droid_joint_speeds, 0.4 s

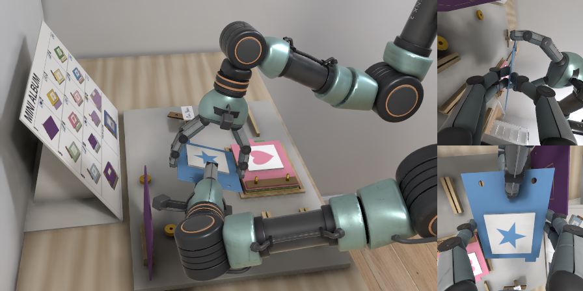R joints 12 -8 105 2 -100 8, 526 -163 945, 27 17 -95, 96 -14 25, 113, tips 0 -66 146, 12 64 147, -12 64 147. L joints 38 -12 37 63 -87 66, 537 -105 954, -19 -94 -30, -23 -25 94, 0, tips 0 7 145, 12 -6 146, -12 -7 146. Torso joints 813. Base. Camera 669 601 1554, -17 -79 -59, -98 19 3

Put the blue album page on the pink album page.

[0.00, 0.00, 0.00, 0.00, 0.00, 0.00, 0.22, 0.000, 0.000, 0.000, 0.000, 0.000, 0.000, 0.000, 0.000, 0.000, 0.00, 0.00, 0.00, 0.00, 0.00, 0.00, 0.96, 0.000, 0.041, 0.012, 0.000, -0.037, 0.009, 0.000, -0.032, 0.006, 0.000, 0.000, 0.000, 0.000]
